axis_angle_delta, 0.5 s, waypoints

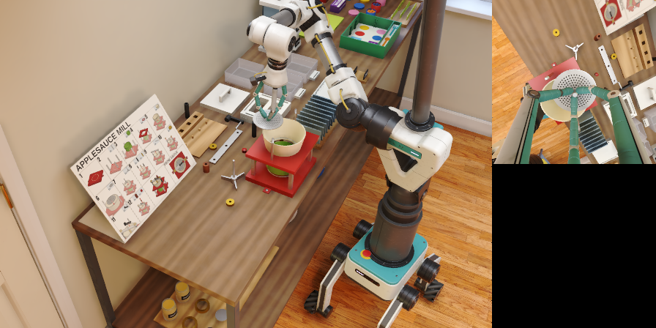R 307 -411 1039, 4 -9 -100, -70 -71 4, 8, tips 0 -8 199, 9 6 199, -10 6 199. Base. Camera 1379 442 2119, -54 -48 -69, -67 75 0

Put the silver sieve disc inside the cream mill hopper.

position: -4.5 3.5 -8.5; rotation: 0.61 0.79 -0.06 0.5; gripper: 0.0; thumb: 0.0 0.5 -0.2; index: -0.7 -0.5 -0.3; middle: 0.8 -0.5 -0.3
base: 0.0 0.0 0.0
